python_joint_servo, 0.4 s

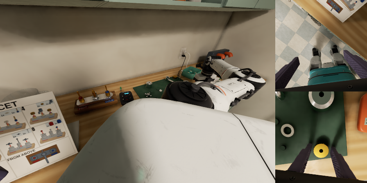R joints 99 140 -95 53 -96 86 -23, -169 -759 26, -1 -1 -100, -89 -46 1, 55. L joints 126 19 -82 104 -52 100 -89, 304 29 324, 0 0 -100, 0 -100 0, 128. Torso joints 398. Base. Head -71 39. Camera 97 -81 498, 25 -73 -63, -95 -32 0
right.servo_j([1.728, 2.436, -1.665, 0.930, -1.677, 1.501, -0.400])
right.gripper.move(0.055)
left.servo_j([2.195, 0.330, -1.423, 1.808, -0.904, 1.738, -1.557])
left.gripper.move(0.128)
torso.move(0.398)
base.move(0.000, 0.000, 0.000)
head.move(-1.246, 0.688)

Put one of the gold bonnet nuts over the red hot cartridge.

right.servo_j([1.728, 2.436, -1.666, 0.932, -1.676, 1.501, -0.399])
right.gripper.move(0.030)
